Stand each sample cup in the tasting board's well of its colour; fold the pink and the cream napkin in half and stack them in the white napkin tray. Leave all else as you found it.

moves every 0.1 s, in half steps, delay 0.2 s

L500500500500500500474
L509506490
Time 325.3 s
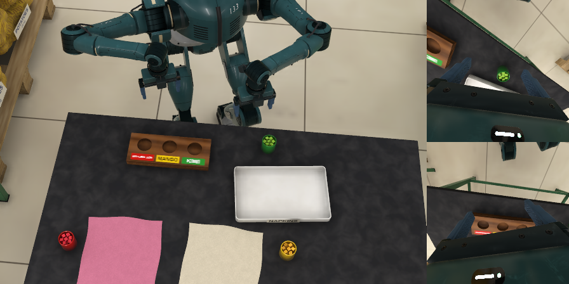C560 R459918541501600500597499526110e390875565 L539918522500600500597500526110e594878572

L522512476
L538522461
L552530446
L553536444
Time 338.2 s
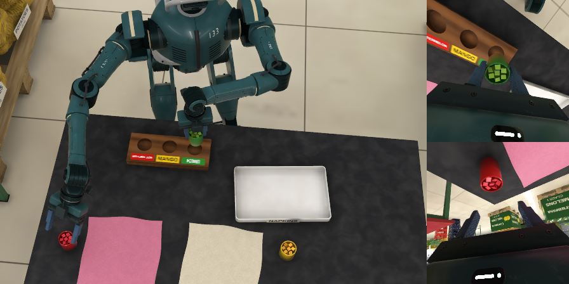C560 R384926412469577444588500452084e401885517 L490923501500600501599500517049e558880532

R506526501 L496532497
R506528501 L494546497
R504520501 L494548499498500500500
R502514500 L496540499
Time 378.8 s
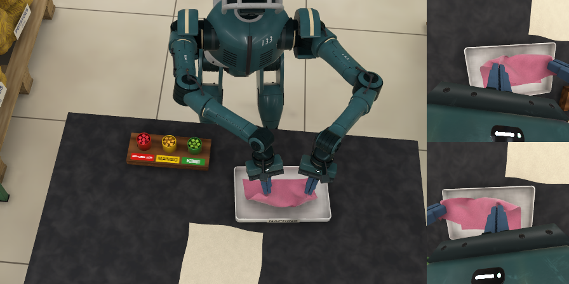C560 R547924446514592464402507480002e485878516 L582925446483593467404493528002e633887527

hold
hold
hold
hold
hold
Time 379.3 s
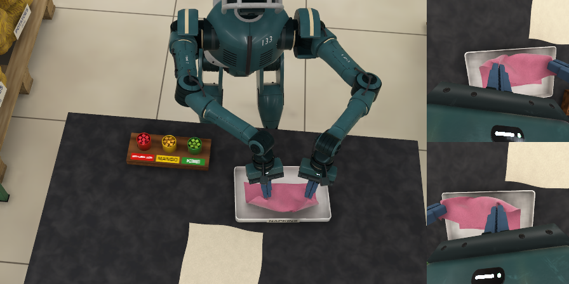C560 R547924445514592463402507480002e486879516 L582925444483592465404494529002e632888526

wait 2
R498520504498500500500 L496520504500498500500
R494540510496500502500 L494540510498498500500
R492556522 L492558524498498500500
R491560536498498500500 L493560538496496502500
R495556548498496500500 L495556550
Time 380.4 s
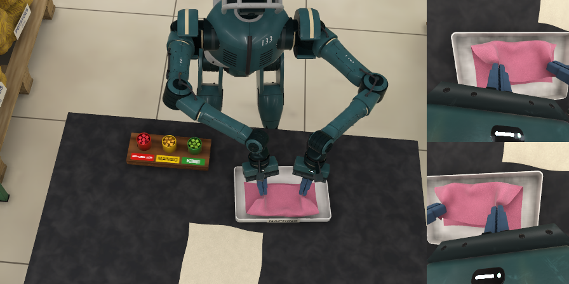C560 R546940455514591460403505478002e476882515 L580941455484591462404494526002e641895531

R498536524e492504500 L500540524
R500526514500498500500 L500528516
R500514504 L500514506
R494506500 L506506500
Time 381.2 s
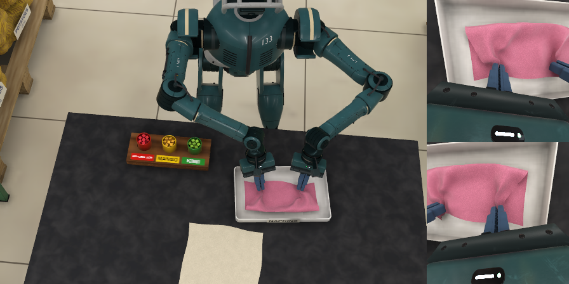C560 R545950462515591461403506477007e472884515 L581951463484591462403493525003e646899535

R496504498
hold
L500502498
hold
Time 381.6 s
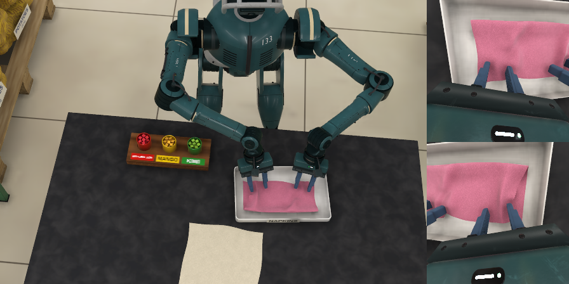C560 R543950463515591461403506477039e470883515 L582951464484591462403493525039e646899536

hold
R496482506 L504478506
R490458508 L504454510
R472444496 L486440494
R454450475500500500508 L464444471498500500508
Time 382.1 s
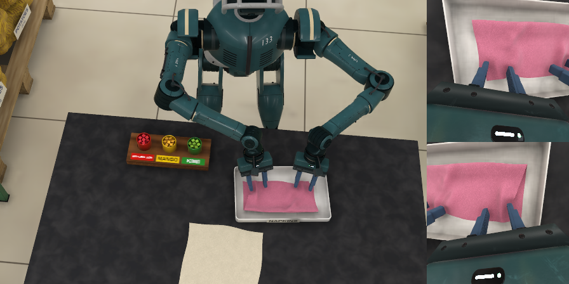C560 R543947463515591462403506477040e470883515 L583949464484591463403493525040e647898536

R437470453498502500500 L443462445494502500500
R425484439494504502500 L431480429490504500500
R421494433492506502500 L425492421486506502500
R421498431490508502500 L425496421484506502500
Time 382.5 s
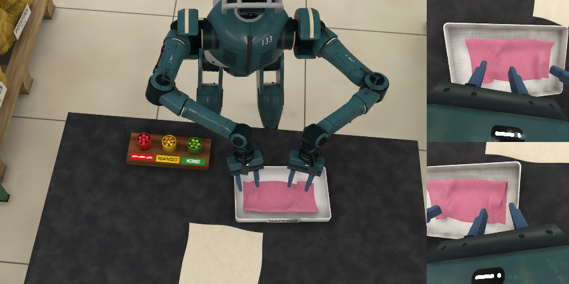C560 R532938457514591460403506478048e463879517 L574939457484590460404494526048e641894531

R419500431490508502500 L425498421482506502500
R419498431490506502500 L423498421482506502500
R421498431490506502500e484508504 L425500421480508502500
R421498433490508502500 L425498421480508502500
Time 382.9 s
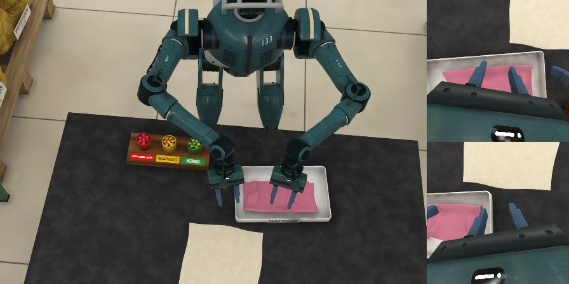C560 R515938443511588454402503482048e456882519 L558938440481585451405496531048e624895521

R423498435490508502500 L427498421482506502500
R427500437492506502500 L429500425484506502500
R449510457494504502500 L451512449486504502500
R476520478 L474520474
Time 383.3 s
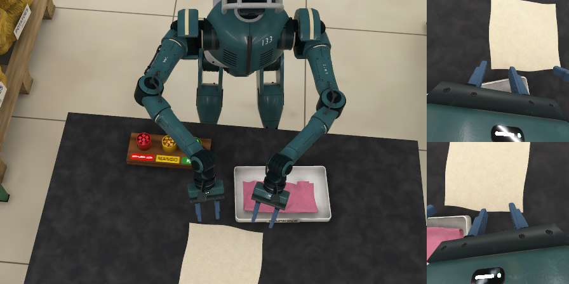C560 R498938429507585448401501487048e453884519 L542937423477579442407499536048e603897516

R492518492 L494518488
R498510496 L496510494498502500500
hold
L500502500
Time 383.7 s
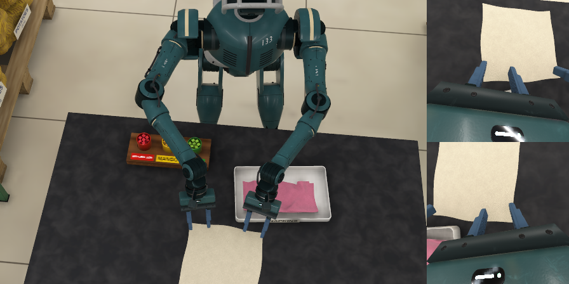C560 R492941424506584446401500488048e454888518 L537941418476576439407500537048e591900515

L500502500
hold
R500502502 L500504500
R500518502498504498500 L500522500500502500500
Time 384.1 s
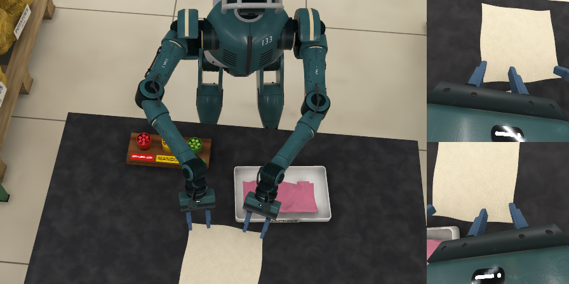C560 R492941424506584446401500489048e454888518 L537941418476575439407501538048e591900515

R500536504498506498500 L500540500500504502500
R500544504500506500500 L498546500500506502500
R500536502500506500500 L500542502500506500500
R500528502 L500530502
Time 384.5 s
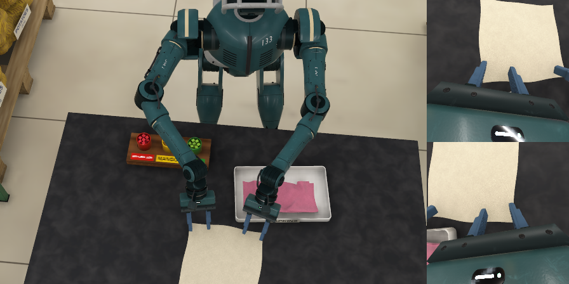C560 R492946425505583445400500491048e453889518 L537947418474575440408500539048e591902515

R500522500 L500524500
R500510500
R500508500 L500506500
hold
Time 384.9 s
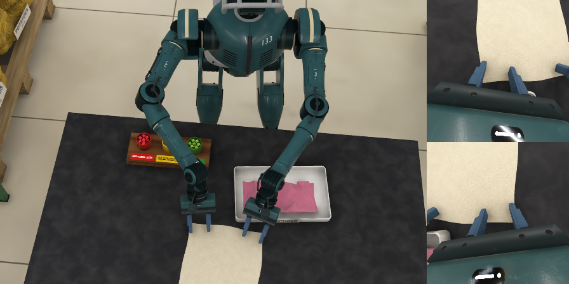C560 R492951425504583445400500493048e453892518 L537952418473575440409500541048e591906515

hold
R504510498 L496510500
R508510498502500500490 L492512500502500500490
R512510498502500500490 L486512502502500500490
R516510496502500500490 L484512502502500500490
R514510496502500500490 L484512502502500500490
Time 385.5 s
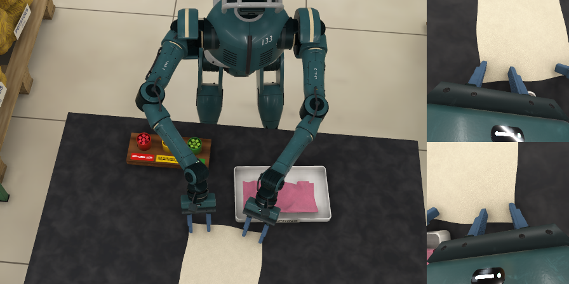C560 R493951425504583444400500494044e454892518 L537952418472575440409500541044e590906516

R516510496500498500490 L482512504502500500490
R514510496500500500490 L484512504502500500490
R512510496502500500490 L484512504502500500490
R506510496502500500491 L488512502502500500491
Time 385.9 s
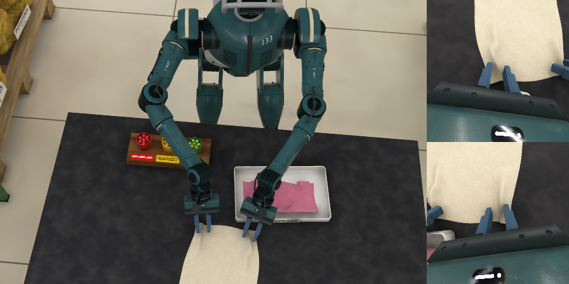C560 R495951424504583445400500493024e456892517 L534952419473575439409500541024e588906516

R504510496500498500493 L492512500502502500493
R500510498500500500500 L496512500
R500510498502500500497 L496512500502500500497
R500510498502500500500
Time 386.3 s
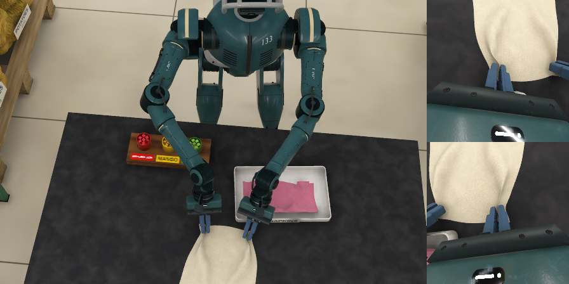C560 R497951424504583445400500493005e457892517 L533952419473575439409500541006e587906516

R500510498500500500505 L496512502502500500505
R500508498 L496510502
L498510500
L498510500502500500497
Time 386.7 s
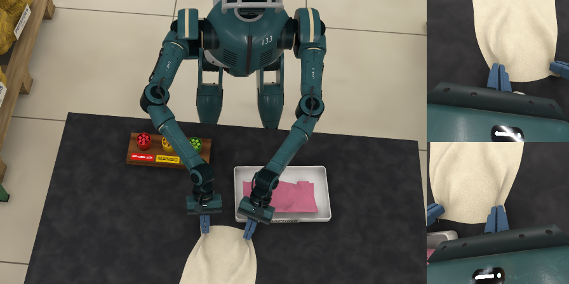C560 R497951424504583444400500494003e457892517 L532952419473575439409500541004e587906516

R500502498 L500502498500500500500
L500502498500500500505
hold
hold
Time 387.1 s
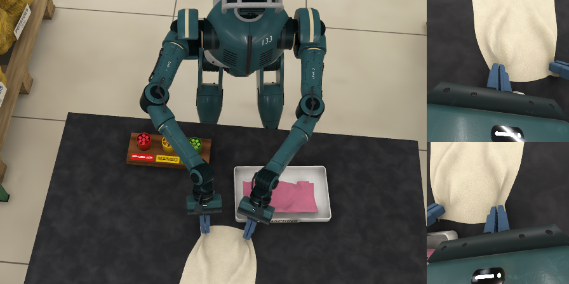C560 R497951424504583444400500494003e457892517 L532952419473575439409500541002e588906516

L500502500500500500497
hold
L500502502502500500505
R498498500498500500495
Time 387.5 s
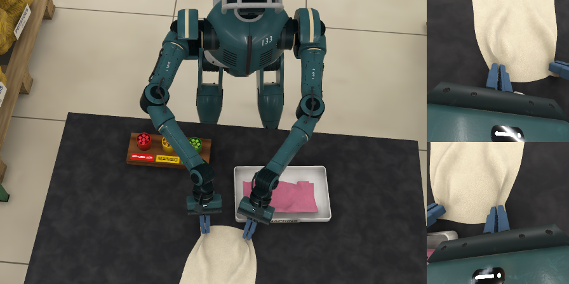C560 R497951424504583445400500494003e457892517 L532952419473574439409500541002e588906516

R498496500 L498498502502502498495
R500494498 L498496502
R502494500 L500496500500500500500
hold
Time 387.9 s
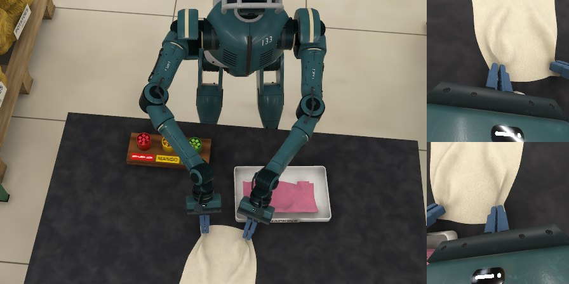C560 R497950424504583444400500494002e457892517 L532952419473575440409500542004e587906516

hold
hold
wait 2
R502480500 L498476504
R506458502502500500500 L496452506
